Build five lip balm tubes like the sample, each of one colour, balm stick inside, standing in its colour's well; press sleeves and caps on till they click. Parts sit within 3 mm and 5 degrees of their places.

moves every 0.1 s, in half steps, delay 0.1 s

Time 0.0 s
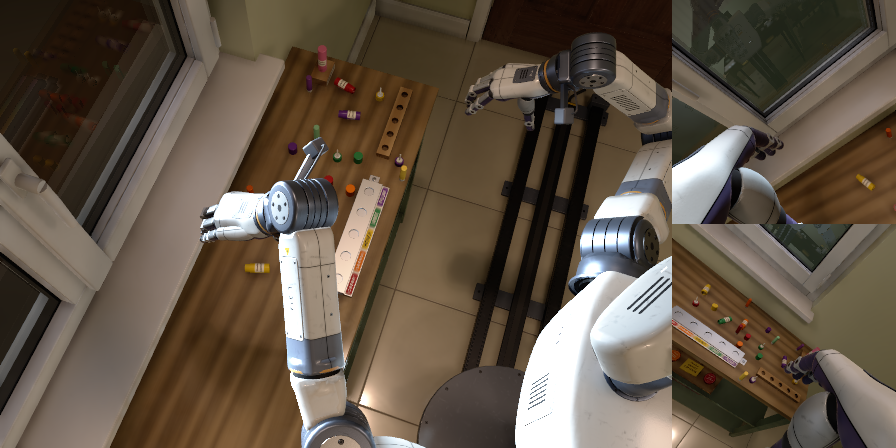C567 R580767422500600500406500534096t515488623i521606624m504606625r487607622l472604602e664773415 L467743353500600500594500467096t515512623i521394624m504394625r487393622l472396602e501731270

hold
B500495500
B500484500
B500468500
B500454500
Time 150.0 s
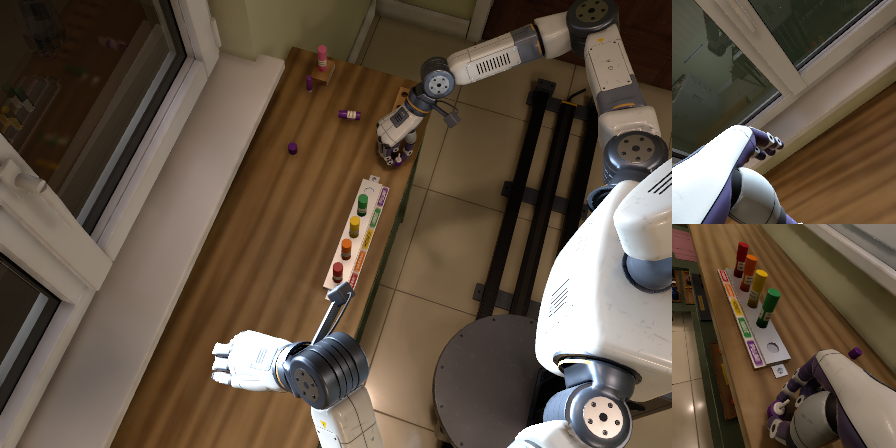C567 R536836437508598481408500462008t515529624i516560625m506544570r490540562l479540556e629761470 L475743300500600500594500467096t515512623i521394624m504394625r487393622l472396602e524743229

R451484446498522502500t501507498i501494498m500500497r500500497l500500498
R450490444498522502500m500500497r500501497l500501498
R450494444498520502500m500500497
R453498450500518502500l500501499
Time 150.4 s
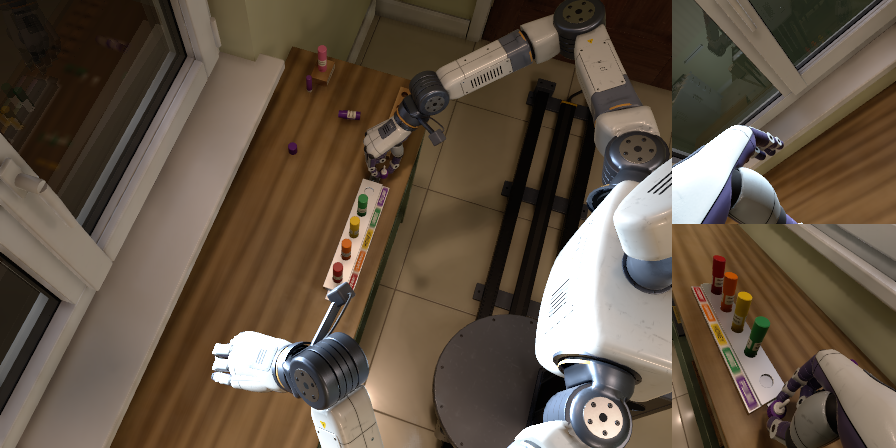C567 R528834428505598480404499473008t515529624i516561625m507544567r490540559l479540553e624761470 L475743300500600500594500467096t515512623i521394624m504394625r487393622l472396602e524743229

R462502459500514500500e455502494
R474504473500510500500t500507499m500501499r499502499
R488502485
hold
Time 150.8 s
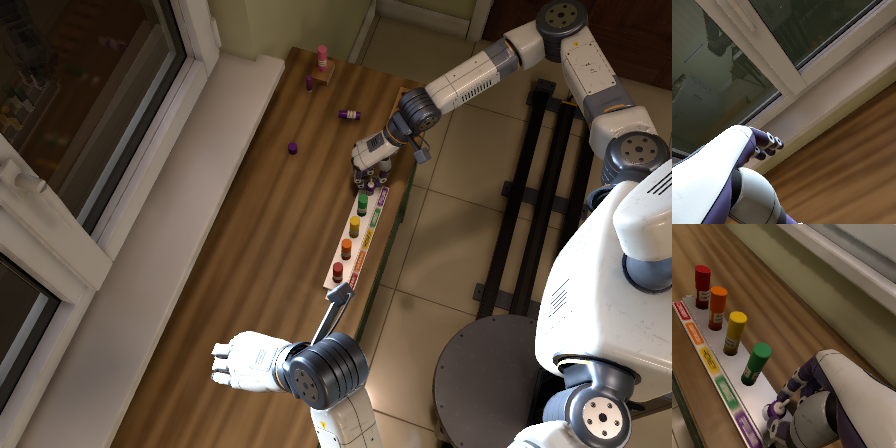C567 R521834420502598479402499482009t515529624i516561625m507544565r490542558l479541553e615762469 L475743300500600500594500467096t515512623i521394624m504394625r487393622l472396602e524743229

hold
hold
R498508500502500498500
R498518500501500496500
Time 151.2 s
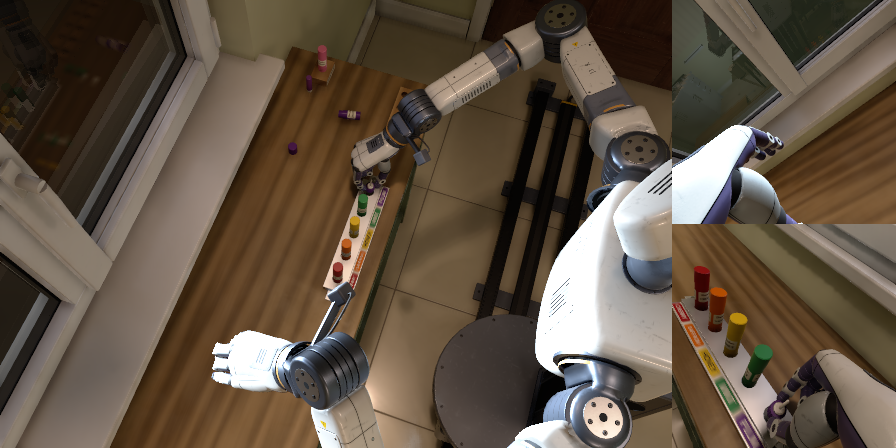C567 R521834420502598480402499482009t515529624i516561625m507545565r490542558l478541553e614762468 L475743300500600500594500467096t515512623i521394624m504394625r487393622l472396602e524743229

R498520500
R500516500t501505499i501495499
R500510500t500502500i500498500
R500508500t500499500i500501500
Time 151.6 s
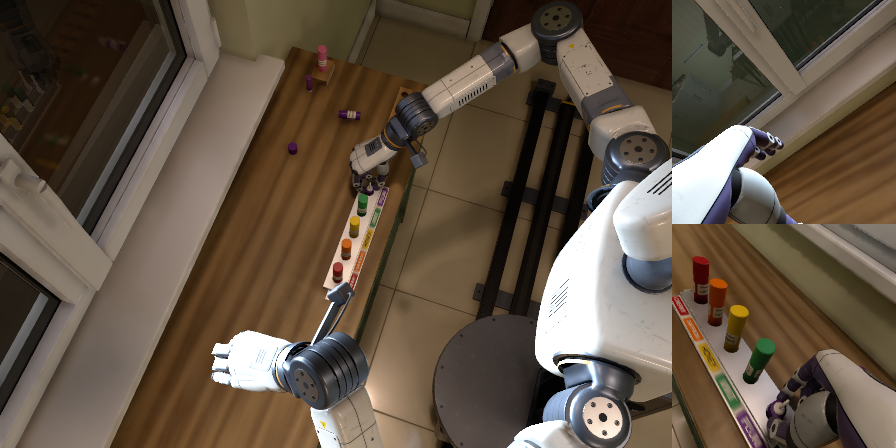C567 R521837420504598480402500482009t515529624i516561626m507545565r490542558l478541553e613763468 L475743300500600500594500467096t515512623i521394624m504394625r487393622l472396602e524743229

R500504500t500497500i500503500
Rt500495500i500505500
Rt500493500i500508500m500499503r500498503l500500502
Rt500493500i499509499m500499504r500499505l500500503
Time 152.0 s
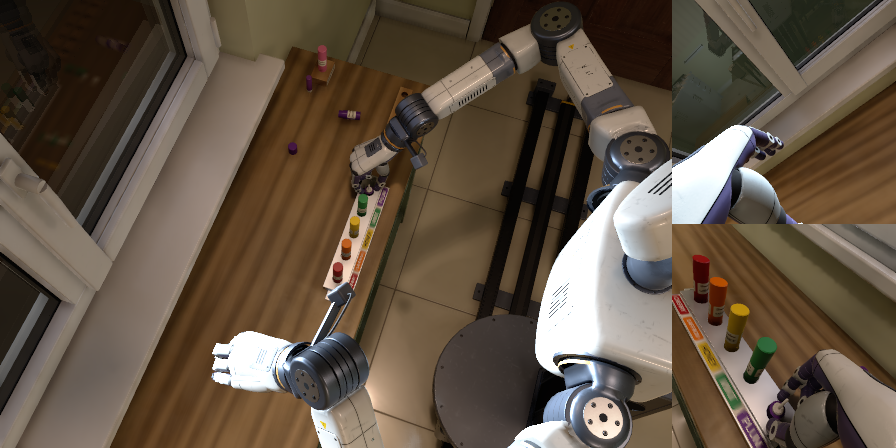C567 R521838420504598480402500482014t515526624i516566626m507544566r490542558l478541553e613763468 L475743300500600500594500467096t515512623i521394624m504394625r487393622l472396602e524743229

Rt500494500i499508499m500500503l500499503
Rt499495500i499504500m500500506r500500504l500500503
R499502506502504498500t500492500i500502500r500500502
R496500519504512498500r500500502l500500502
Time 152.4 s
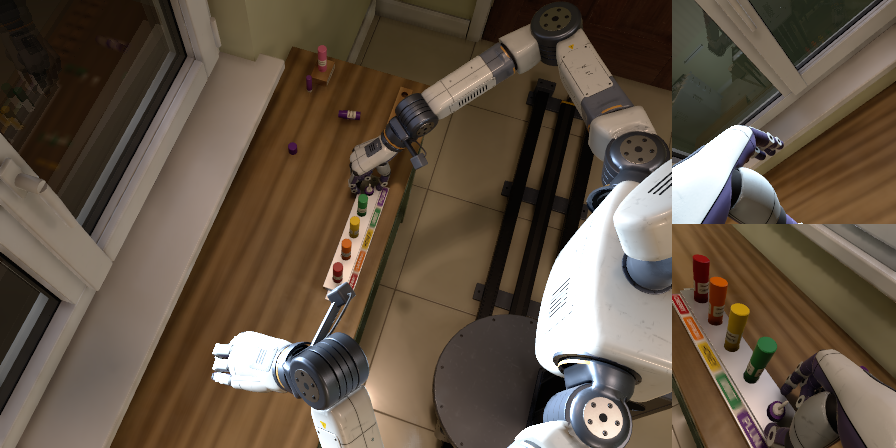C567 R521838420504598480402500482022t515522624i515573625m507544571r490541563l478540557e613763468 L475743300500600500594500467096t515512623i521394624m504394625r487393622l472396602e524743229

R494498533505524495500t499493500r500500502
R492494545507534493500t499498500m500500501
R488492550509544491500t500504500i500499500r500499501l501499501
R487492556511552491500t501510499i501494499m500500499r500500499l501499500
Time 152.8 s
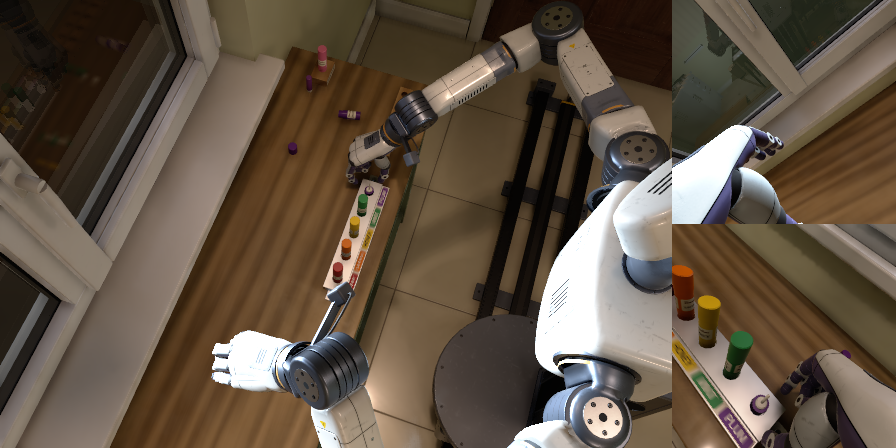C567 R520837427505598483400505499029t515515624i515574625m507544574r490541565l478540558e613763468 L475743300500600500594500467096t515512623i521394624m504394625r487393622l472396602e524743229

R485492556513558490500t500502500i500501500m499500500r500499500l501499501
R487492554515560488500t500505500i500496500l501500500
R487492552515562488500t499498501i499503501m500500501r500500501l500500501e467498492
R486494550515560488500t500505500i500496500m501500500r500501500l501500500e458496489
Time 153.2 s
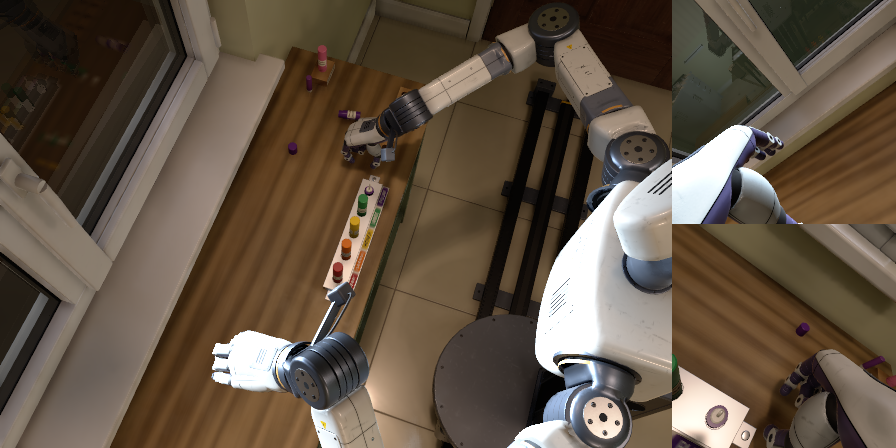C567 R517836438507599489408510537021t515521624i515571625m506544574r490540566l479539559e611764468 L475743300500600500594500467096t515512623i521394624m504394625r487393622l472396602e524743229

R488494550515560488500t500500501i500501500m500500501r500500501l500500501e452498486
R488494548514560486500t500501500e450500484
R488494548514560486500t500499500e445500481
R486494548512560486500
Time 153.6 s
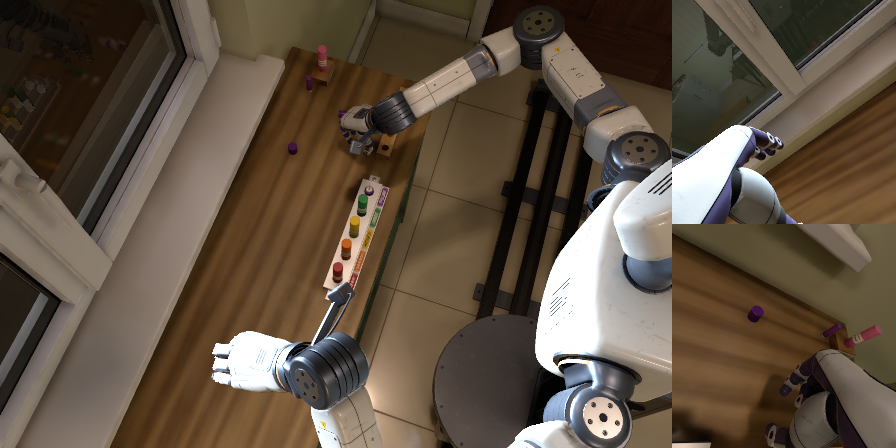C567 R515835448511599494431512571020t515522625i515572625m506544575r490540567l479539560e603763465 L475743300500600500594500467096t515512623i521394624m504394625r487393622l472396602e524743229

R486494550513560488500t500499500
R487494552515560488500r500500499
R487494554514560486500
R485494556514560486500
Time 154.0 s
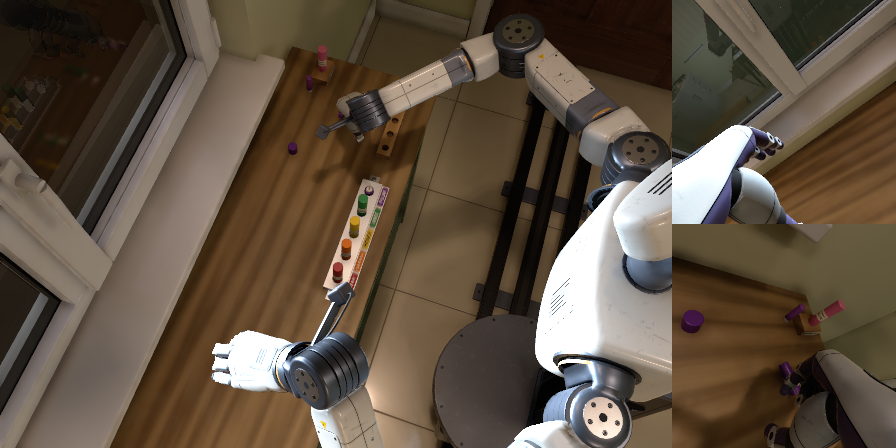C567 R513833459518598497470508595021t515521625i515572625m506544575r490540566l479539560e590764459 L475743300500600500594500467096t515512623i521394624m504394625r487393622l472396602e524743229

R485496556513556488500
R487496554511548491500
R488498550509540491500
R491500539507528493500
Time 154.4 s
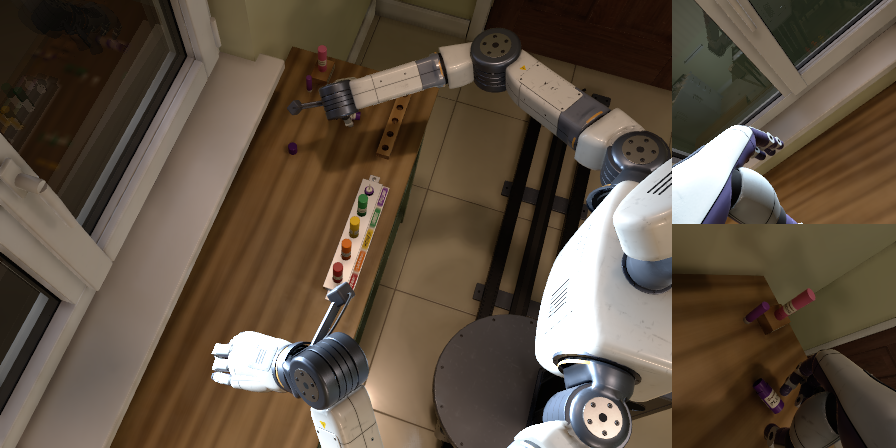C567 R510833470524597496504503600021t515521625i515572625m506544575r490540566l479539560e579766452 L475743300500600500594500467096t515512623i521394624m504394625r487393622l472396602e524743229

R493500527505518495500
hold
hold
hold
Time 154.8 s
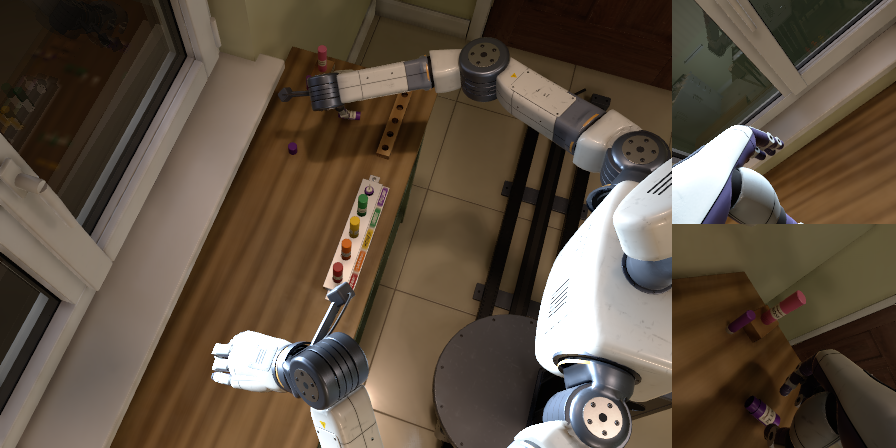C567 R509833473526596496513500599021t515521625i515572625m506544575r490540566l479539560e575766448 L475743300500600500594500467096t515512623i521394624m504394625r487393622l472396602e524743229

R502518500e500500498
R502536500502498500500
R500544500
R500542500t500506500i500496500
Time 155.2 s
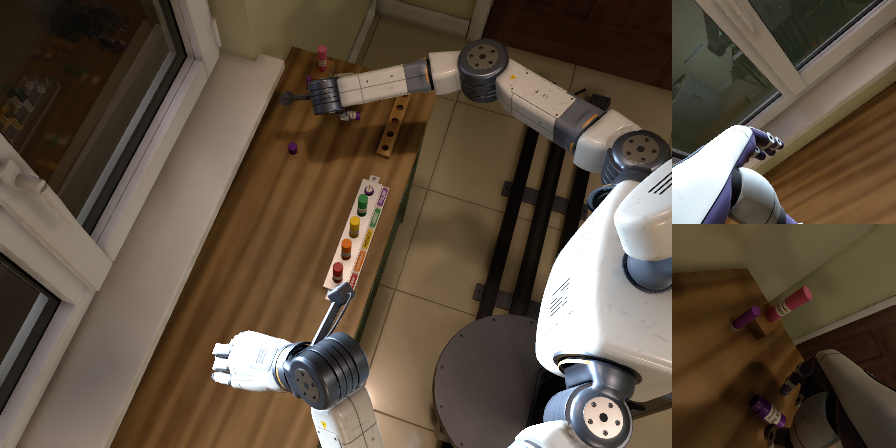C567 R510837473526596497512500599021t515521625i515572625m506544575r490540566l479539560e575767448 L475743300500600500594500467096t515512623i521394624m504394625r487393622l472396602e524742229

R500528500500500502500
R500516498
R500504500t500505500i500496500
Rt500505500
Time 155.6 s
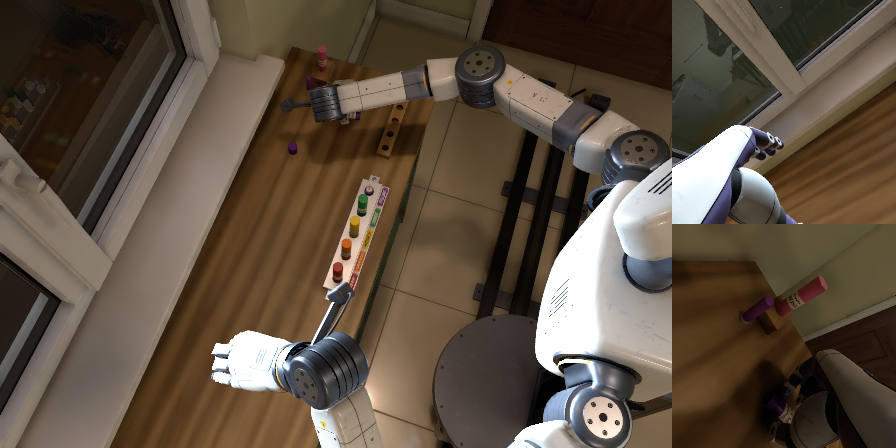C567 R510842473526597498512499599014t515527625i516568625m506544575r490540566l479539560e574770447 L475743300500600500594500467096t515512623i521394624m504394625r487393622l472396602e524743229

Rt500505500i499496500
Rt500505500i500496500
Rt500505500i500496500
R502492498498498502500t500501500i500499500
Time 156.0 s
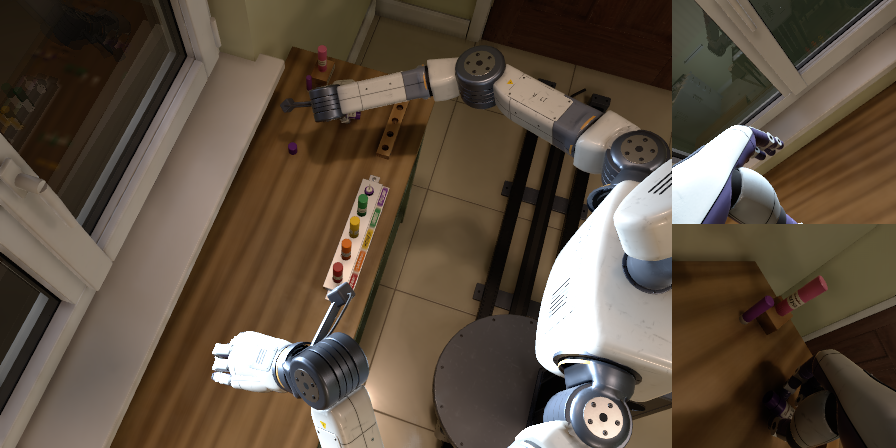C567 R510842473525597498512500599008t515532625i515565626m506544575r490540566l479539560e574770447 L475743300500600500594500467096t515512623i521394624m504394625r487393622l472396602e524743229

R503478494497496504500t501508497i501492498m500500498r500500499l500500499
R504464485491490511500t502515494i502485495m500500497r500500497l501500497
R509458475484482520500t502520493i503480493m500500497
R513460464478474529500i503481493m500500497r500500497l501501497
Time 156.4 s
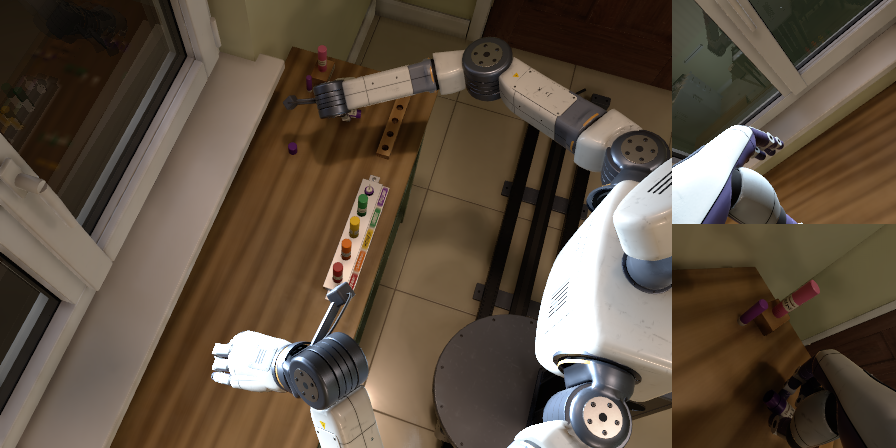C567 R510837471521598495507503600005t515534624i515564625m506544572r490540564l479539558e577768450 L475743300500600500594500467096t515512623i521394624m504394625r487393622l472396602e524743229

R519466457472470536500i503481493m500500497r500500497l501500497
R518472453469466538500m500500497e604484557
R518478451467464541500m500500497r500500497l500500498
R516482452467464541500
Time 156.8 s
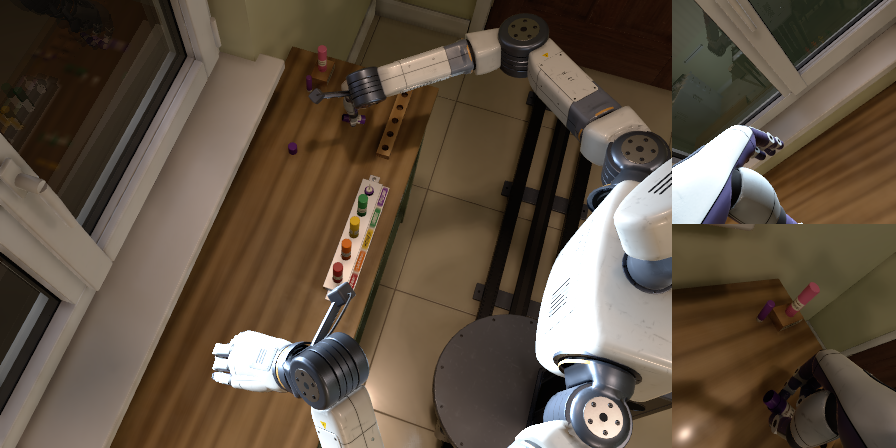C567 R512831462501598480484520597005t515534624i515563625m506544569r490540561l479539555e595765462 L475743300500600500594500467096t515512623i521394624m504394625r487393622l472396602e524743229

R516486454467464543500t502519493m500500497r500501497l500500498
R514488456467466541500
R515492458469464540500m500500497r500501498l500501498
R515492458467464543500
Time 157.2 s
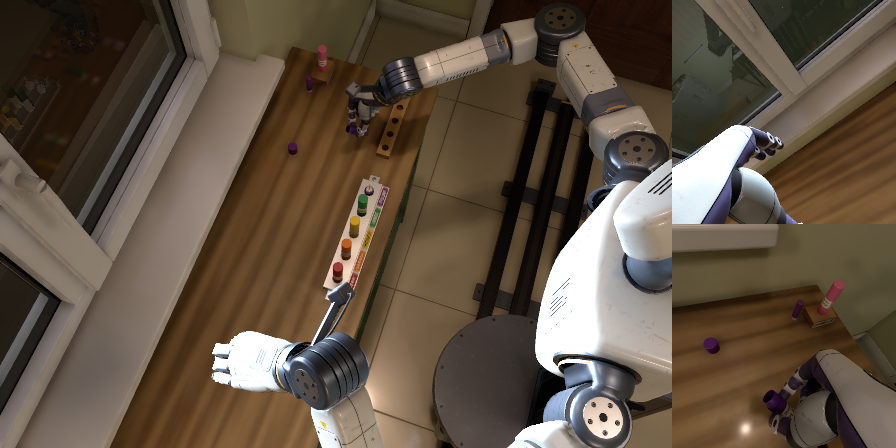C567 R515828452483589458456531584005t515534624i515563625m506544566r490540558l479540553e613764468 L475743300500600500594500467096t515512623i521394624m504394625r487393622l472396602e524743229

R515494458467464543500m500501498r500501499
R513494458467464543500
R512496456467464543500m500501499r499501499l500501499
R510496456469466542500
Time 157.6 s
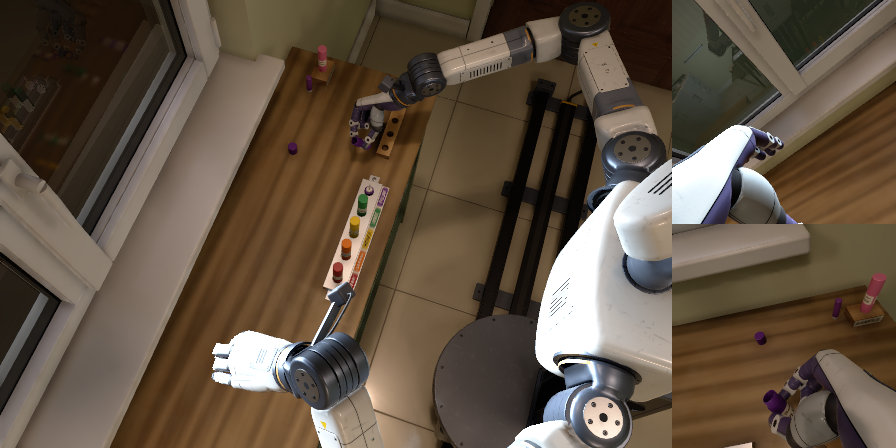C567 R517825441473569433426530560005t515534624i515563625m506545563r490541557l478541552e629765469 L475743300500600500594500467096t515512623i521394624m504394625r487393622l472396602e524743229

R509496459471468540500
R509496459471468538500r500502499e522566483
R510498454469468538500e519590473
R511498448469468538500
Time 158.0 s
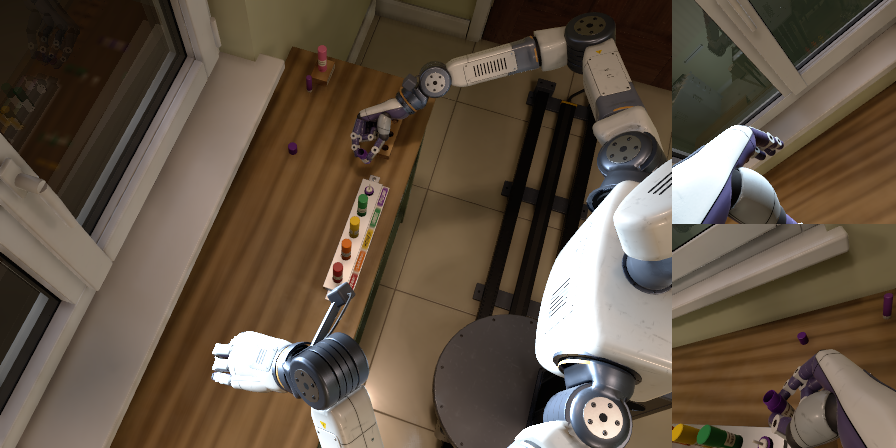C567 R519824434474550417411520540005t515534624i515563625m506545563r490543556l478542551e632771468 L475743300500600500594500467096t515512623i521394624m504394625r487393622l472396602e524743229

R509496448473470538500
R508496453478474531500e499586462
R507498461483482522500e499570464
R506502471488488514500e498550472
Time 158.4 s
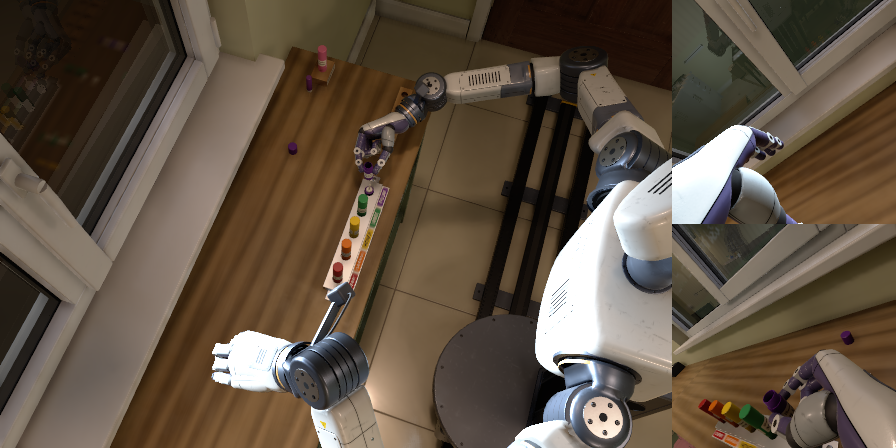C567 R521822424482530406402504520005t515534624i515563625m506545563r490543555l478542551e633788462 L475743300500600500594500467096t515512623i521394624m504394625r487393622l472396602e524743229

hold
R501502494
hold
hold
R502512500502500502500
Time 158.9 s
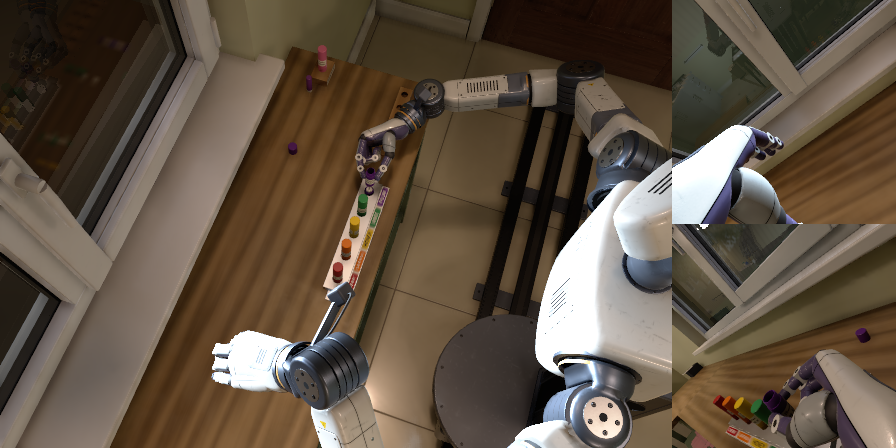C567 R522822421484526405401500517005t515534624i515563625m506545563r490543555l478542551e633794458 L475743300500600500594500467096t515512623i521394624m504394625r487393622l472396602e524743229

R502524500506500503500
R502534498
R500534500502500502500
R500528500
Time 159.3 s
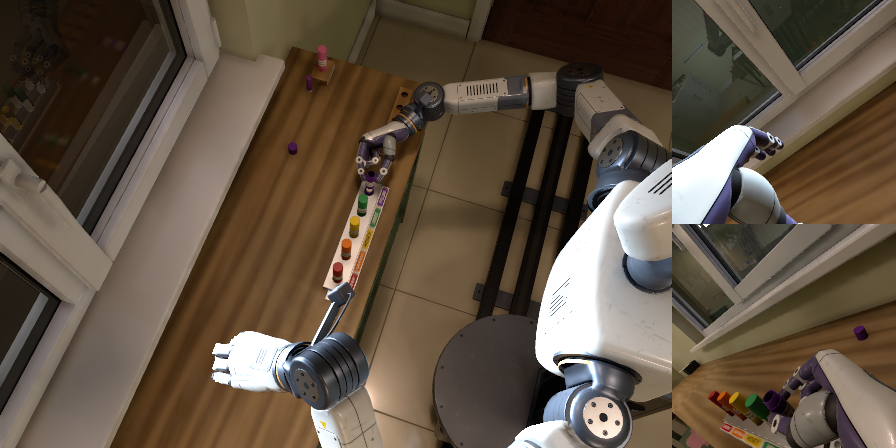C567 R522827421484528405401499517005t515534624i515563625m506545563r490543555l478542551e633797456 L475743300500600500594500467096t515512623i521394624m504394625r487393622l472396602e524743229

R500518500
R498512500
R500510500t501514495i502486495
R500508500t500505499i501495499
